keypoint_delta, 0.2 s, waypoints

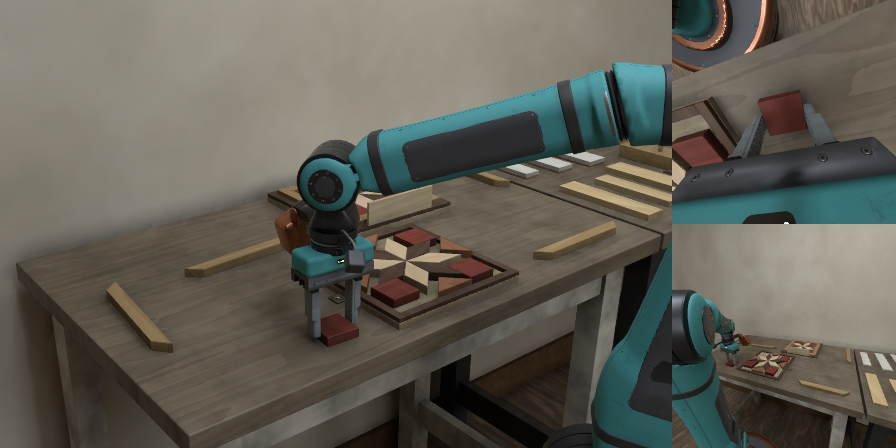R -4 593 1067, 0 100 0, -83 0 -55, 53. Base. Camera 615, 0 38 92, 100 0 0

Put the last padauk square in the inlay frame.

R500481501492500494508500506 B500500500
